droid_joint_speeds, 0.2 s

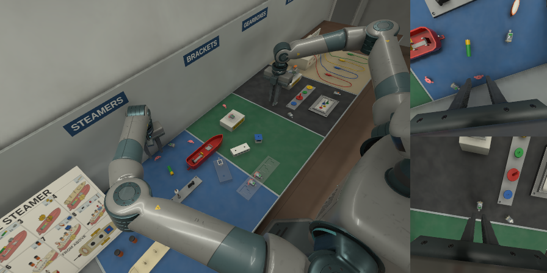R joints 117 61 -122 104 -79 79 127, 568 -415 56, 0 1 -100, -100 -3 0, 17. L joints 99 28 -102 69 -84 80 -151, 774 218 59, 12 -1 -99, 19 98 2, 44. Torso joints 569. Base. Camera 173 387 786, 51 -40 -76, -70 -70 -11

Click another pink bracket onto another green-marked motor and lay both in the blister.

[-0.14, 0.01, -0.03, 0.01, -0.11, -0.12, 0.02, 0.87, -0.12, -0.03, 0.00, -0.10, -0.03, -0.11, 0.03, 0.66, 0.000, 0.000, 0.000, 0.00]
